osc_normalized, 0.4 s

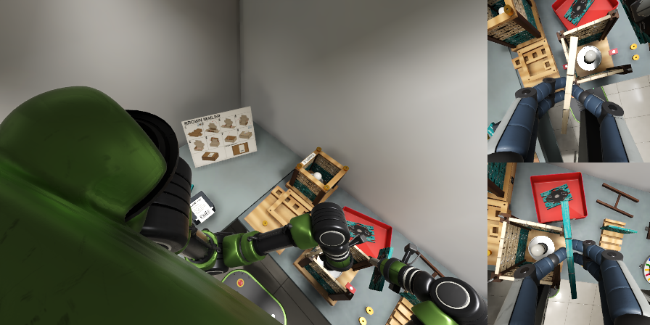R 442 -229 298, 38 -8 -92, 13 -98 14, 1, tips 0 -9 144, 12 10 146, -12 10 146. L 362 -61 332, 35 1 -94, -48 -86 -19, 1, tips 0 9 144, 12 -9 146, -12 -9 146. Base. Camera 86 47 993, 44 38 -82, 66 -76 0

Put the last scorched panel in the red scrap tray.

[0.407, -0.029, -0.182, -0.237, -0.273, 0.685, 1.00, 0.000, 0.000, 0.000, 0.000, 0.000, 0.000, 0.000, 0.000, 0.000, 0.000, 0.000, 0.000, 0.000, 0.000, 0.000, 1.00, 0.000, 0.000, 0.000, 0.000, 0.000, 0.000, 0.000, 0.000, 0.000, 0.000, 0.000, 0.000]
